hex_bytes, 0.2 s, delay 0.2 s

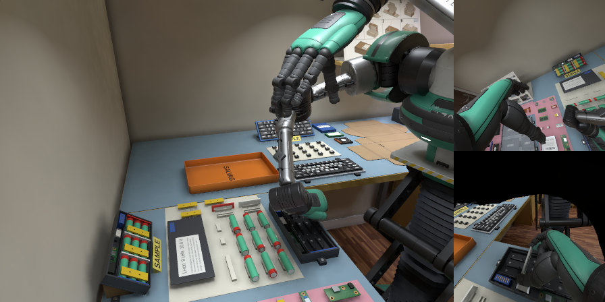R 192 476 666, -13 76 64, 98 -1 21, 44, tips 15 7 124, 15 87 125, 6 45 63, -10 43 56, -22 42 51. L 127 123 458, 0 100 0, 90 0 44, 96, tips 15 12 123, 21 -106 124, 4 -106 125, -13 -107 122, -28 -104 102. Base. Camera 531, -1 41 91, 100 3 0

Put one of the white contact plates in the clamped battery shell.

800800800800800800B33800800800800800800800800800800800800800800800800800800800800800000800800800800800800800800800800800800800800800800800800
